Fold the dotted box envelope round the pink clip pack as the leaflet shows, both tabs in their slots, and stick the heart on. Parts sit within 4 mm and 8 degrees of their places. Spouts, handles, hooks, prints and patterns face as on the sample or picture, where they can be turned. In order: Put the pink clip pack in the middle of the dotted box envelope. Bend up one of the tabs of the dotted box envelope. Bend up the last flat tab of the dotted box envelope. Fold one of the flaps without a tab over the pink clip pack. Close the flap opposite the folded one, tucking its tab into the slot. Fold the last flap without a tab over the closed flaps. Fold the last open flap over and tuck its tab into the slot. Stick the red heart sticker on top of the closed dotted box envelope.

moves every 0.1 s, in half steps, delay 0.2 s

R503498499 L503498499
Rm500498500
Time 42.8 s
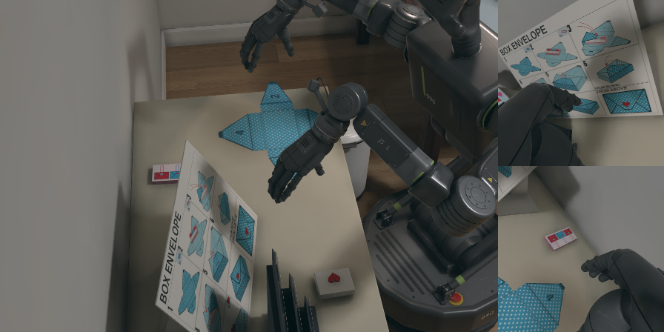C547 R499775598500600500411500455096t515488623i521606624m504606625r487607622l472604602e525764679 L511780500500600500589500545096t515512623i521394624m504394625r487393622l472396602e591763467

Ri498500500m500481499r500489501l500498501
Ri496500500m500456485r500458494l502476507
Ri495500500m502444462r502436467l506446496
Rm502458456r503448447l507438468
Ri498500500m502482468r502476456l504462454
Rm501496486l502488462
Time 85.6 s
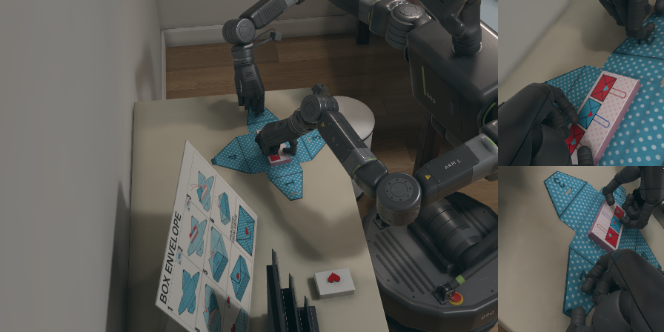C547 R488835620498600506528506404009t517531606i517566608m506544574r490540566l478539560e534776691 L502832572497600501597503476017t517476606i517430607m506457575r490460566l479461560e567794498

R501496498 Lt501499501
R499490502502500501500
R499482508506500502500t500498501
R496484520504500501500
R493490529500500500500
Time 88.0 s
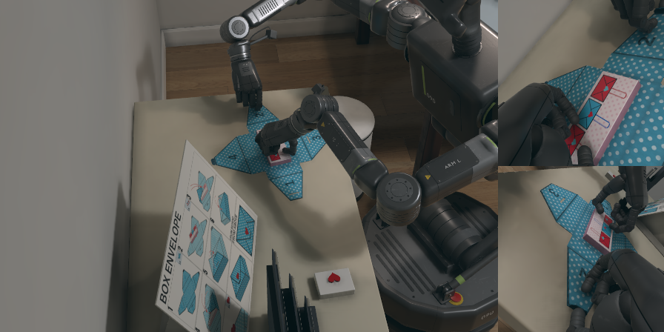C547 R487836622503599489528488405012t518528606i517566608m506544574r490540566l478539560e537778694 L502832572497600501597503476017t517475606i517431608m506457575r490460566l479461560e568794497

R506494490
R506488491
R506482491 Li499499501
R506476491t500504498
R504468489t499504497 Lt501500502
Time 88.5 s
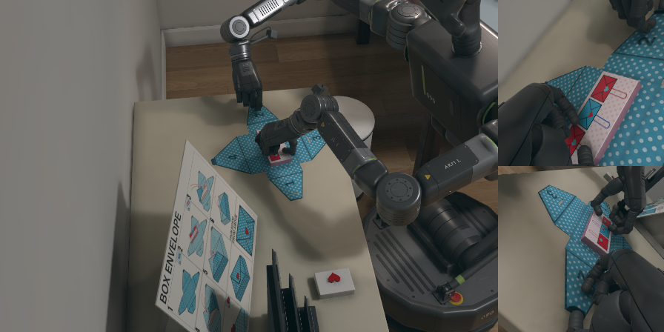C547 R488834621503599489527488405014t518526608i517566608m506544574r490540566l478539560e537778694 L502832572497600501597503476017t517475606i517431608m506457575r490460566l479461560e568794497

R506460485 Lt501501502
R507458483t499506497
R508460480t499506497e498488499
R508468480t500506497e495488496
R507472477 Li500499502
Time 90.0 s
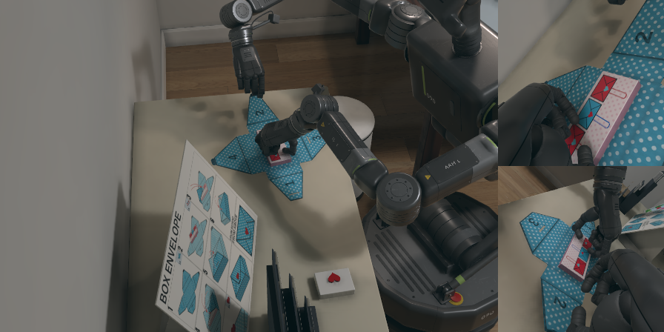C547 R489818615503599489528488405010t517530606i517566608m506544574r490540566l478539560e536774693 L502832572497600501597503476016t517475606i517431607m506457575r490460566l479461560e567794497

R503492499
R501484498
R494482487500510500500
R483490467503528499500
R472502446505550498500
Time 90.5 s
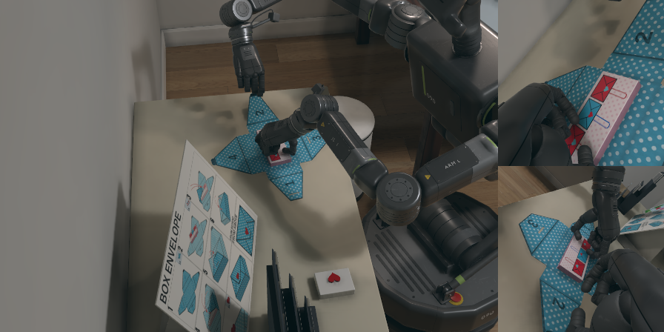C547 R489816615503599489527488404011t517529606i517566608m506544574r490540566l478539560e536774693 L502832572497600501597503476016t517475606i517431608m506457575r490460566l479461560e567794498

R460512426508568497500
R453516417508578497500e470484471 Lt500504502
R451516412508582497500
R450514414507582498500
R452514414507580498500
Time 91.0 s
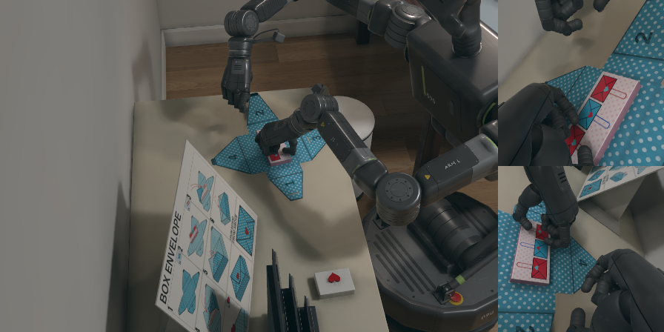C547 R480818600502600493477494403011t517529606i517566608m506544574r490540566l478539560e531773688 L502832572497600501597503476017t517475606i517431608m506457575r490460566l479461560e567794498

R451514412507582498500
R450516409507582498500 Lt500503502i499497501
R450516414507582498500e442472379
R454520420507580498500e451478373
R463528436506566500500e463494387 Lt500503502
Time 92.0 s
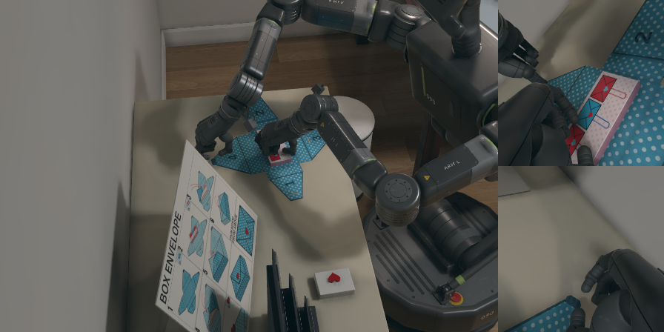C547 R461832568504600501404504472011t517529606i517566608m506544574r490540566l478539560e510765648 L502832572497600501597503476017t517476605i517430607m506457575r490460566l479461560e567794498

R511504500 Lt501493499m500500497r500500497
R512498503 Lt501496501i500502500m500500497r500500497l501499497
Lt501500502i500499501m500500497
R507500503 Lt500503503i499497502m500500497r500500497
R506500502i501497499 Li499496502m500500497r500499498l500499498
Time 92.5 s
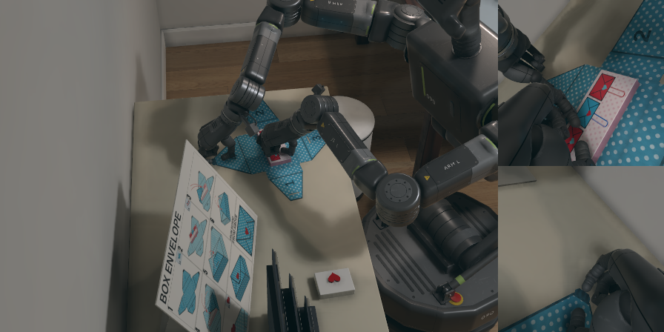C547 R463835568505600501404505472012t517529606i517568609m506544574r490540566l478539560e510768648 L502833572497600501597503476008t517470603i518437605m506456570r490460562l479460556e567794498

Ri501496498 Lt500504502l500499499
Ri501495498 Li499496502m500500501r500499501l500500501
Ri500494498 Lt500505503m500500503r500500502l500501502
R504500500501500503500 L503510497i499496502r500500503l500501503
R506500500i501494498 L503512497m500500503r500500503
R506500500499500504500i501494498 Ll500500502
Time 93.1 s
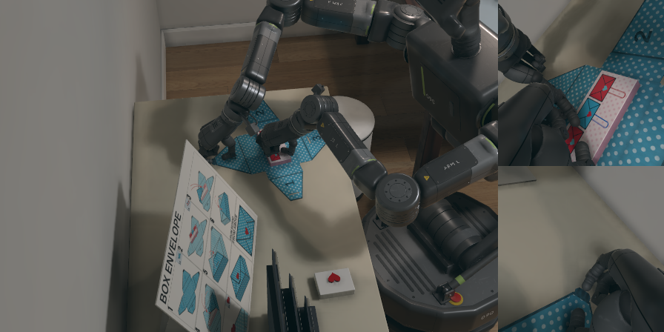C547 R463836568505600501404505472012t517528606i517568608m506544574r490540566l478539560e510767648 L502833572497600501597503476010t517471604i518435606m506457568r490459560l479460555e567794498

R506498500498500506500i501493498 L504514495m500500502
R506498500497500507500 Lr500500501
R506496500498500510500i501492497 Lm500500501l501501501
R506498500497500512500 Lm500500501r500501501
R506498500497500512500
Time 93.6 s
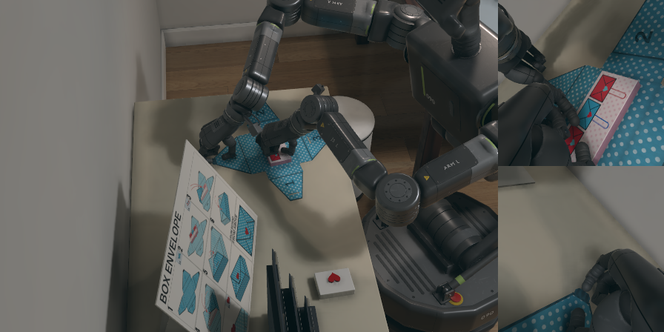C547 R463835568501600500404501472012t517529606i517568609m506544574r490540566l478539560e510768649 L502833572497600501597503476011t516471604i518434606m506457572r491459563l478460558e567794498

R508498501497500514500i501492497 Lm500500501
R510498502497500514500e502500507
R511500500498500510500
R511502500i500496499
R512502503i500500501
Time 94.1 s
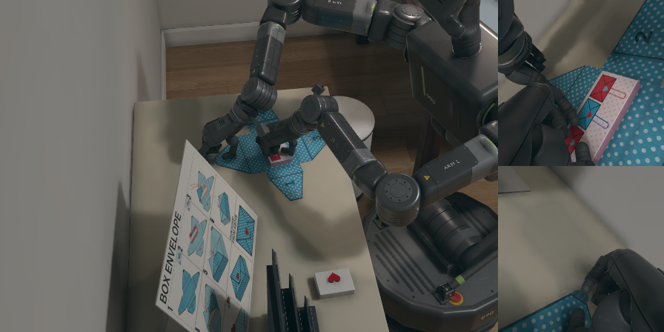C547 R463834569489599497404489473009t517529606i518563606m506544574r490540566l478539560e511768652 L502833572497600501597503476011t516471604i518434606m506457573r491460565l479461558e567795498

R516502504501500498500i499502501 Lr499500501
R516502504502500494500i499503502
R512500503501500492500i499504502
R508498501i499504502
R504498501501500496500
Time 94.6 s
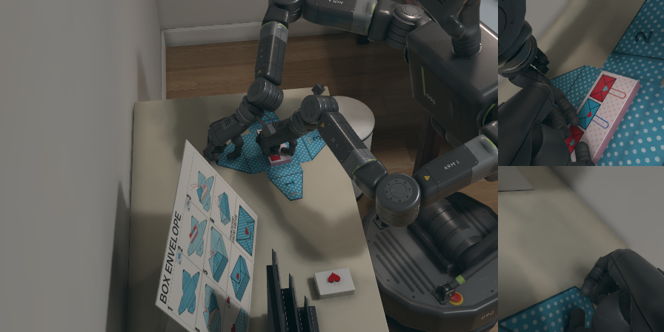C547 R466835569489599497405489473009t517529606i518561606m506544574r490540566l478539560e511768653 L502833572497600501597503476011t516471604i518434606m506457573r490460565l479461558e567795498

R500492500502500501500i499503501
R496484499500500504500
R485484494498500506500
R475490492499500504500
R478498491
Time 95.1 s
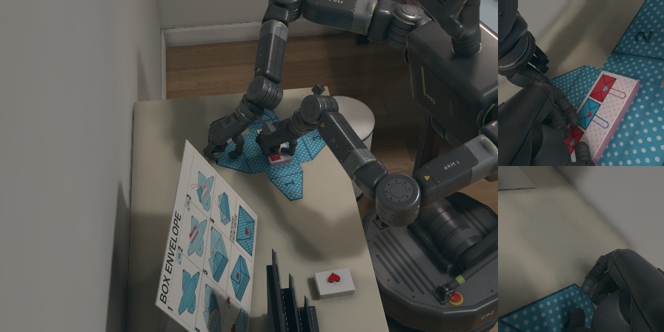C547 R467834569491600498404490472011t517529606i517566608m506544574r490540566l478539560e511767653 L502833572497600501597503476011t516471604i518434606m506457573r490460565l479461558e567795498

hold
hold
hold
hold
R502502501504500491500
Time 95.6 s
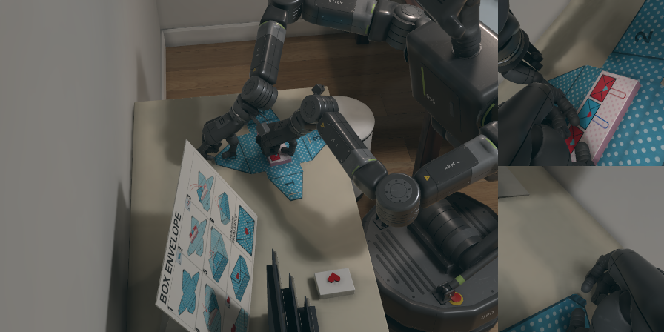C547 R463833568489599497405489472011t517529606i517566608m506544574r490540566l478539560e511768651 L502833572497600501597503476011t516471604i518434606m506457573r490460565l479461558e567795498

R502508501505500481500
R502510501508502475500e498492484
R504512501507502477500e497496481
R508506501504500484500e498494488
R514502503
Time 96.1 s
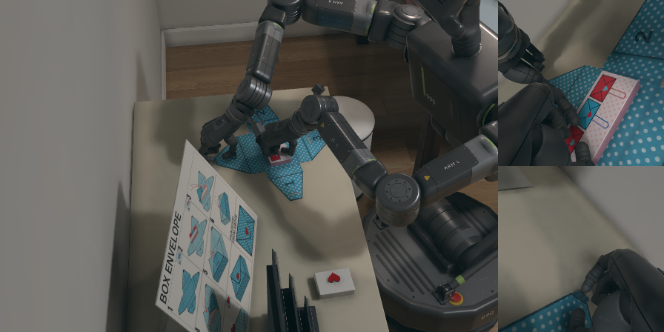C547 R463835569500600500404500473011t517529606i517566608m506544574r490540566l478539560e510767649 L502833572497600501597503476011t516471604i518434606m506457573r490460565l479461558e567795498

R514498503501500498500
R509498504i500499499
R506494502
R506488502i501496498
R504482500i501495498
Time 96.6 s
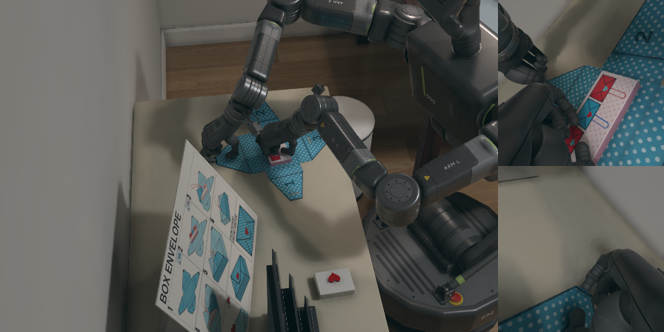C547 R465835569507600502404507473012t517529606i517569609m506544574r490540566l478539560e510766649 L502833572497600501597503476011t516471604i518434606m506457573r490460565l479461558e567795498

R506478500i501494498
R508472501i501493498
R513464501
R514462501i501493498
R516466502i501492498
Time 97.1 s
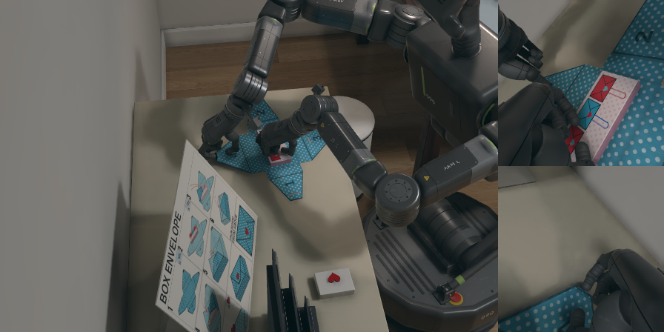C547 R466831570507600502404507473013t517528606i517569608m506544574r490540566l478539560e511765650 L502833572497600501597503476011t516471604i518434606m506457573r490460565l479461558e567795498

R518474503
R518480503
R518484503i501493498
R514486501
R503490497
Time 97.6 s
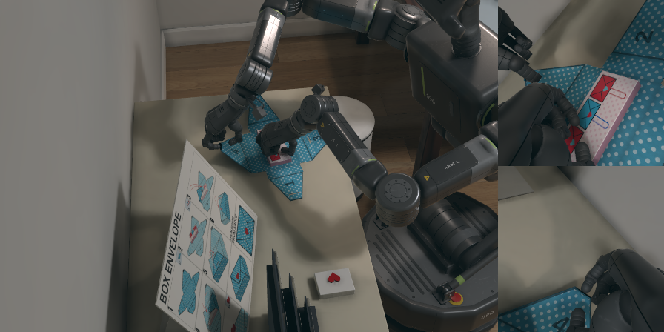C547 R469824570507600502404507473011t517529606i517565608m506544574r490540566l478539560e512762652 L502833572497600501597503476011t516471604i518434606m506457573r490460565l479461558e567795498

R493494495i500498499
R491496494
Ri500501500
hold
Ri499503501
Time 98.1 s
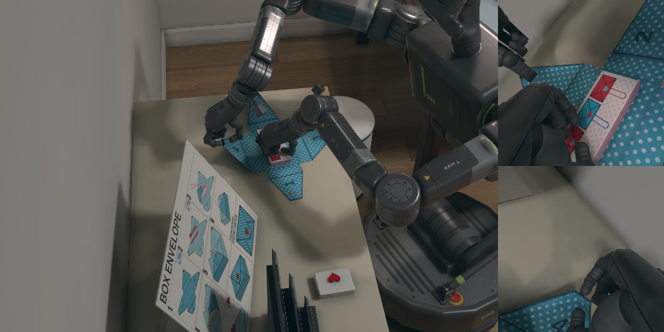C547 R469821570507600502404507473009t517529606i518561606m506544574r490540566l478539560e512761652 L502833572497600501597503476011t516471604i518434606m506457573r490460565l479461558e567795498

Ri499503501
Ri499503501
hold
hold
R502488501 L507490498
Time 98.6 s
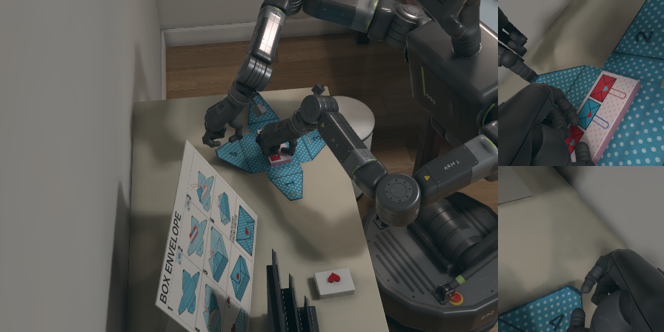C547 R468821570507600502404507473011t517529606i517565608m506544574r490540566l478539560e512761652 L502833572497600501597503476011t516471604i518434606m506457573r490460565l479461558e567795498

R507480503500498500500e505486504 L514470503498498499500e496478500
R525482514499488502500 L532462511499486502500
R544490526499476504500 L555470518500472504500i500499500m500500501r500500501l500500501
R563502542496462505500 L574484520500464504500
R573504550495454507500 L576492521500464504500t500501500e491500522
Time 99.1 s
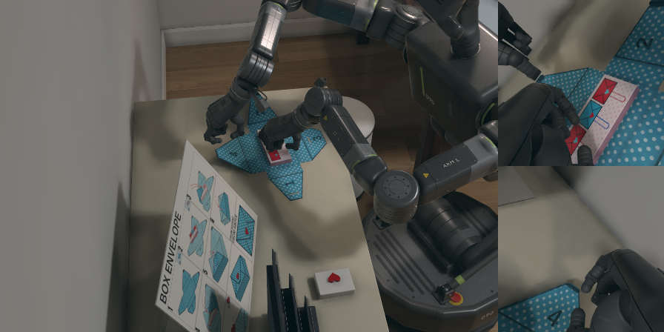C547 R471819572506600502405507468011t517529606i517565608m506544574r490540566l478539560e513759654 L506828573497600500598503482016t517475607i517431607m506457573r490460565l479461558e566792498

R581510556495452507500 L577494522500462504500e485480528
R582510554495452507500 L579494523500462504500e480456535
R577512550496452505500 L577498522499462502500e479446543
R569518544496456505500 L569504521499466502500e481448548
R546536531499472504500 L549514517499478502500e486474540
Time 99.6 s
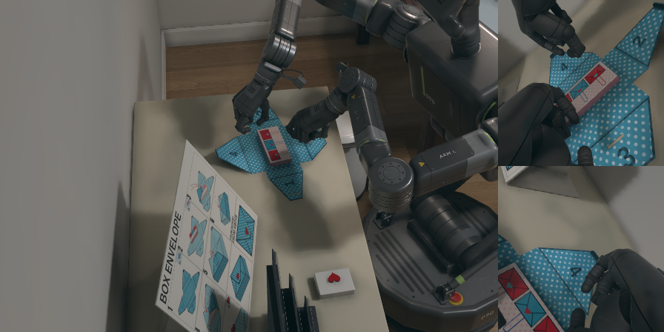C547 R489821585500600499424499435011t517529606i517565608m506544574r490540566l478539560e522765676 L524827579493600499599507514017t517476607i517431607m506457574r490460566l479461559e564788503

R526552517500488500500 L528524511500490500500e492500525
R507550503 L512528507e497522514
R503538499 L507528505e500530511
R503526499 L507516505e501522509
R504518500
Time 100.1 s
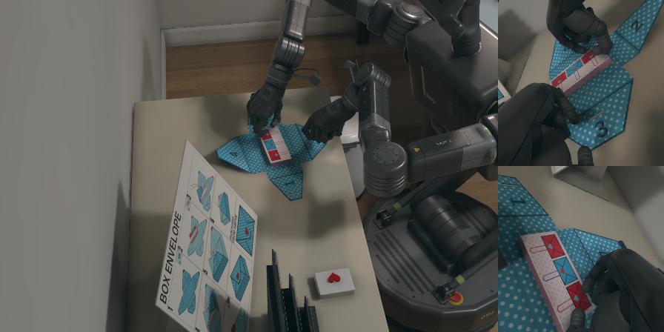C547 R497831590498600498437498423011t517529606i517565608m506544574r490540566l478539560e529771686 L533832583492600498596508527017t517476607i517431607m506457574r490460566l479461559e561784511

R504516500
hold
R502514501t501498502
Rt501498503i500501502
hold
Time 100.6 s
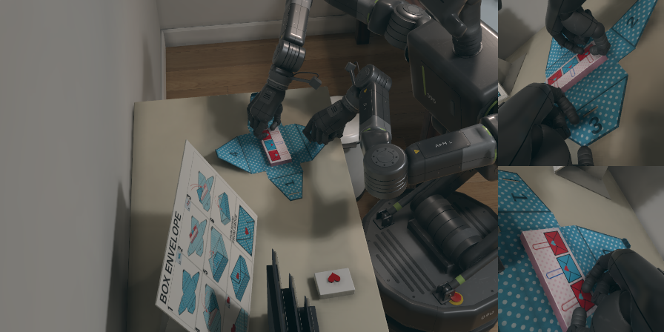C547 R497833590498600498437497423010t517530604i518565606m506544574r490540566l478539560e529771686 L533833583492600498596508527017t517476607i517431607m506457574r490460566l479461559e561786511

Rt501498503
Rt501497503i499502502
Rt501497504i499502503 L499498497
hold
Rt501497504
Rt501496504
Ri499503503
hold
Rt502496504i499504503 L500504500
L500512500
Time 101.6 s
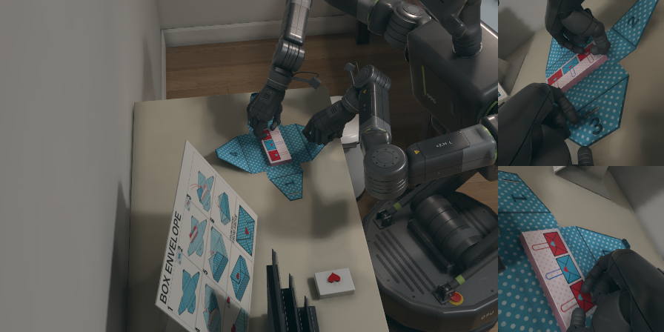C547 R496832590498600498437497423010t517529606i518564607m506544574r490540566l478539560e529771686 L533833583492600498596508527017t517476607i517431607m506457574r490460566l479461559e561786511

Rt502495504 L498516499
Ri499505502 L494508498
L491502496
L493498497
L494498498
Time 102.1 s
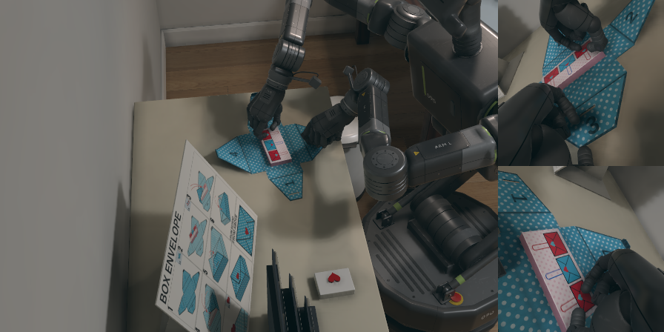C547 R496832590498600498437497423010t517529606i518565608m506544574r490540566l478539560e529771686 L532836583492600498596508527017t517476607i517431607m506457574r490460566l479461559e561788511

Rt502494504i499504502
L499498497
hold
Lt501499499
Rt502494504
L499498497
L496496499
Rt502493504 L494494498
L493490497t500498499
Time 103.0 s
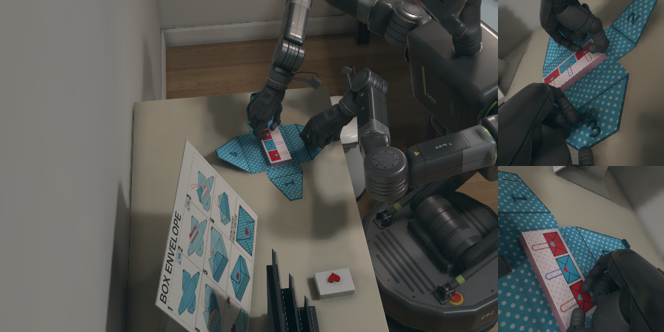C547 R496832590498600498437497423011t517529606i517566608m506544574r490540566l478539560e529771686 L531836582492600498596508527018t517476607i517431607m506457574r490460566l479461559e561788511

L494486498
L494482498
Rt501498501i500499500r500500499l501500499 L493478497t500497498
Rt501502499i501496498m500500498r500500498l501501498 L491474496t500496498
Rt500505498i501493497m500500497r500500497l501500497 L489472496
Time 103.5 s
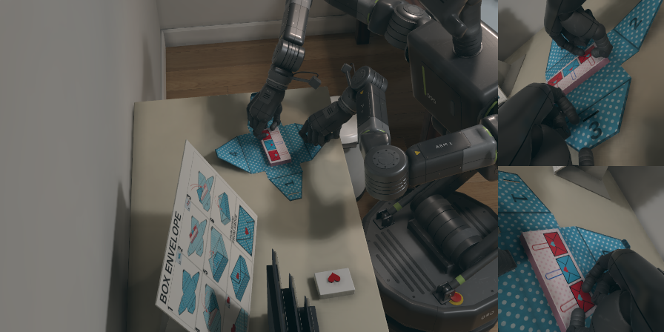C547 R496832590498600498437497423011t517529606i517566608m506544574r490540566l478539560e529771686 L531833582492600498596508526019t517477607i517431607m506457574r490460566l479461559e561787510

Rm500500497r500500497l501500497 L487474495t501496498
Ri500497500m500500497r500500497l501500497 L489478496
Rt501500502i500501502m500500497r500500497 L489484496t502496498
Rt501498503i499502503m500500497r500500497l500500498 L494488498t501500500e499480504
Rt501497503i499503503m500500497l500501498 L496488499t500502501e497472501
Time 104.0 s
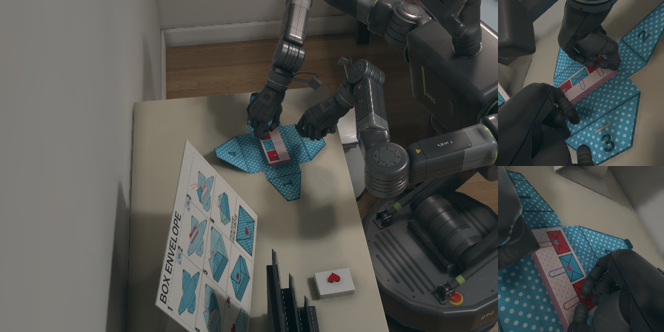C547 R496833590498600498437497423003t517534603i519560604m506544570r490540562l479539556e529771686 L528827582492600498596508527015t517474605i517431607m506457574r490460566l479461559e561784510

Rt501496503i499504503r500501499l500501499 L504490500e499470504
Rm500500501l500501501 L514494501e498478506
Ri499505503m500500503r500501502l500500502 Le500486506
Rt500496503 L508498501
Rm500500503r500500503l500499502
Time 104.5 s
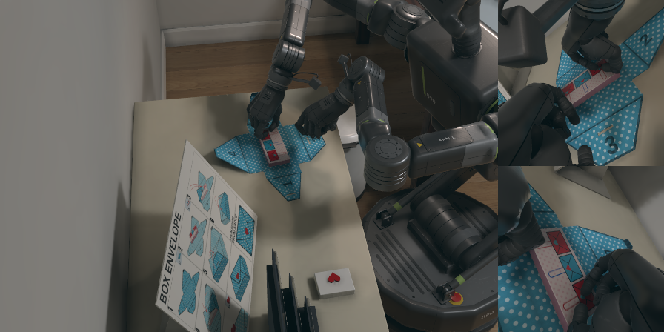C547 R496833590498600498437497423003t517534603i519560605m506544568r490540560l479540555e529771686 L529825582492600498596508527017t517475606i517431607m506457574r490460566l479461559e561778510

Rt500496503
Rm500500502l500500502
Rr500500501 L505504504
R504516501m500500502 L510512513504502501500
R504518501r500500501 L514518518506502502500
R504520501 L514522518507504503500
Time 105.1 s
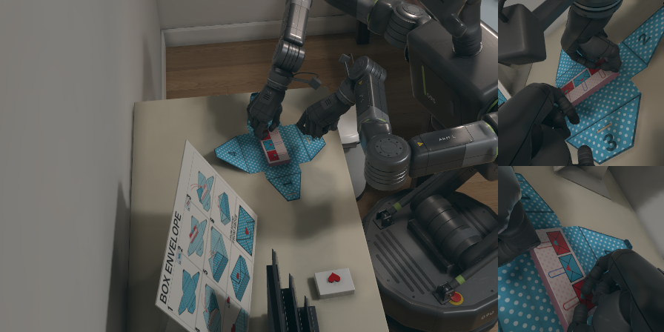C547 R496833590498600497437497423004t517533604i518562605m506543572r490541564l478540558e529771686 L529825582492600498596508527017t517475606i517431607m506457574r490460566l479461559e561778510

R503522503 L510524513506502500500
L506526507
Rl501499501 L501528503
L498528499
L494522498e503528499
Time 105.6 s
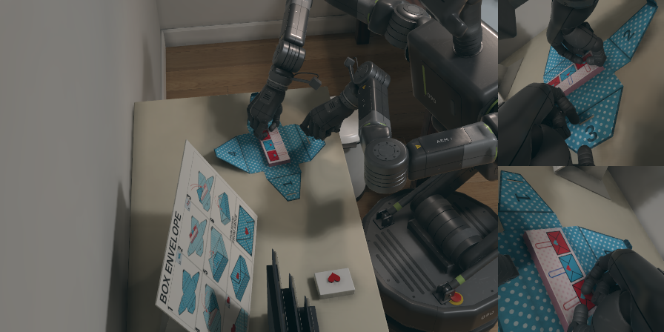C547 R496833590497600497437496423004t517533603i518562605m506543573r490541564l478540558e529771686 L532831586491600503596508525017t517475606i517431607m506457574r490460566l479461559e561782511

L493510497e503530497
L491502496e503522499
L491498496
L493498497
hold
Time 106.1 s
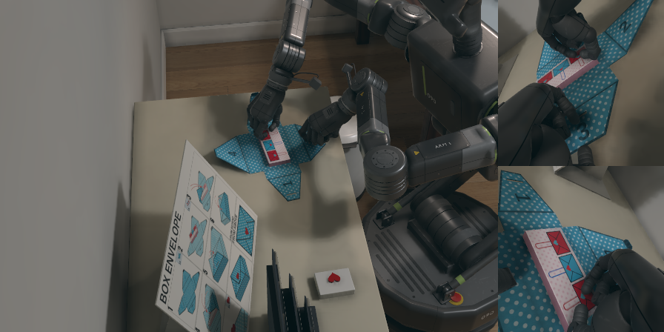C547 R496833590497600497437496423004t517533603i518562605m506543573r491541565l479539559e529772686 L530836586492600503596507525017t517475606i517431607m506457574r490460566l479461559e561788511

L498498499
hold
hold
L504500500
L508500501
L508502501
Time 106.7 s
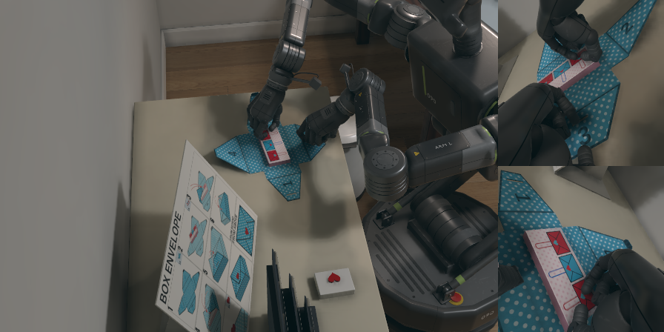C547 R496833590497600497437496423004t517533603i518562605m506543573r491541565l479539559e529772686 L529835586491600503596508526017t517475606i517431607m506457574r490460566l479461559e561788511

hold
L499502497
L494500498
L493500497t500500501
L494500498
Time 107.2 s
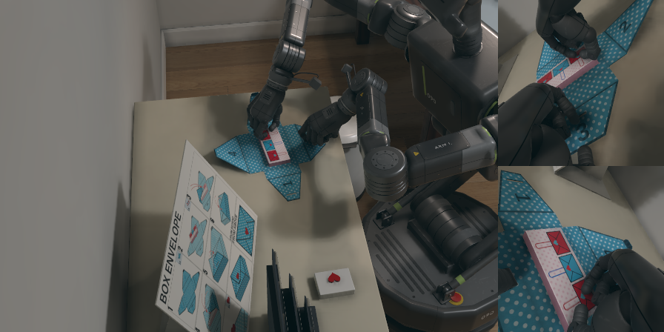C547 R496833590497600497437496423004t517533603i518562605m506543573r491541565l479539559e529772686 L530836586491600503596508525017t517475606i517431607m506457574r490460566l479461559e561789511

L496500499
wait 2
L496500499
hold
L494496498
L494490498
L493486497t500499499
